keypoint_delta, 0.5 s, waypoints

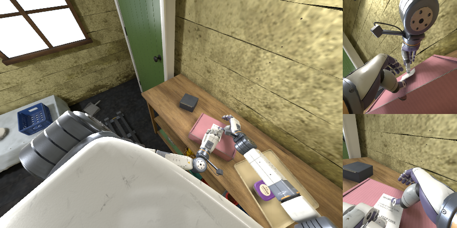R 334 645 388, -30 78 54, 46 -38 80, 59, tips 15 10 124, 21 83 125, 4 84 125, -12 84 122, -28 86 109. L 267 643 294, 45 61 66, -34 80 -50, 28, tips 15 -22 124, 22 -65 125, 4 -66 125, -13 -64 121, -27 -66 109. Base. Head 36 54. Camera 754, 0 81 58, 100 0 0

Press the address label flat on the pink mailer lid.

R500505499499502496504497505t495495500i500500500m500500500l500500500 L498498499505497501503504496t500494501i500499501m500500500r500499500l499498499 B500500500
